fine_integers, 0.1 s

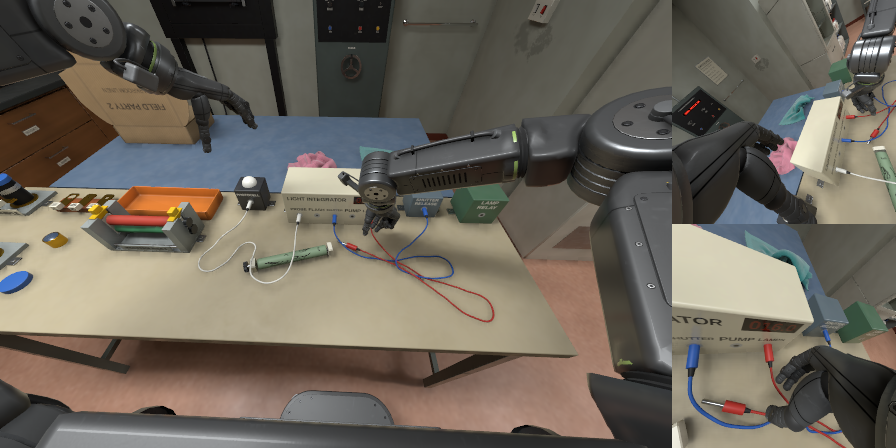R 507 -71 78, -18 24 -95, 68 -67 -30, 27, tips 13 19 104, 20 59 105, 5 59 105, -8 34 56, -18 33 50. L 526 217 316, 4 -8 -100, -78 61 -8, 81, tips 13 10 103, 18 -89 104, 3 -90 105, -11 -90 102, -24 -88 86. Base. Camera 132 4 521, 66 3 -75, 4 -100 0
50680,-7136,7813,-26211,-10956,1014,2728,1279,1941,10436,1983,5937,10548,515,5922,10526,-840,3396,5558,-1797,3324,5000,52588,21697,31628,-13695,28181,-1397,8060,1265,1034,10330,1775,-8904,10425,334,-8953,10525,-1055,-9012,10210,-2366,-8788,8574,0,0,0

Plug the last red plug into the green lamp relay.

49684,-5988,7502,-26236,-14769,103,2771,1252,1978,10411,2007,5893,10559,512,5928,10523,-842,3398,5571,-1716,3342,4925,52589,21692,31625,-13692,28177,-1397,8060,1265,1034,10330,1775,-8904,10425,334,-8953,10525,-1056,-9012,10210,-2366,-8788,8574,2,-1,1
